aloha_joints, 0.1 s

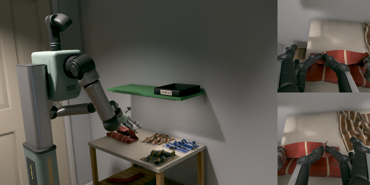R joints 18 13 -60 97 36 -73 113, 551 -15 88, 60 1 -80, 3 -100 1, 0, tips 0 -7 146, 23 78 145, 0 9 148, -23 78 145. L joints 4 16 -38 106 23 -70 109, 552 116 87, 59 0 -81, 1 -100 0, 0, tips 0 5 146, 23 -78 145, 0 -13 147, -23 -78 145. Torso joints 847. Base. Camera -725 -1553 701, 66 73 -18, 74 -67 -6
[0.075, 0.286, -0.658, 1.842, 0.394, -1.213, 1.909, 0.00, 0.000, 0.005, 0.146, 0.023, -0.078, 0.145, 0.000, -0.013, 0.147, -0.023, -0.078, 0.145, 0.307, 0.225, -1.039, 1.695, 0.631, -1.270, 1.975, 0.00, 0.000, -0.007, 0.146, 0.023, 0.078, 0.145, 0.000, 0.009, 0.148, -0.023, 0.078, 0.145, 0.847, 0.000, 0.000, 0.000]

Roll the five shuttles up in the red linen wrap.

[0.062, 0.350, -0.739, 1.892, 0.473, -1.195, 1.926, 0.00, 0.000, -0.008, 0.140, 0.023, -0.077, 0.145, 0.000, 0.004, 0.140, -0.023, -0.078, 0.145, 0.331, 0.274, -1.152, 1.738, 0.730, -1.272, 1.990, 0.00, 0.000, 0.006, 0.140, 0.023, 0.078, 0.145, 0.000, -0.010, 0.139, -0.023, 0.078, 0.145, 0.846, 0.000, 0.000, 0.000]
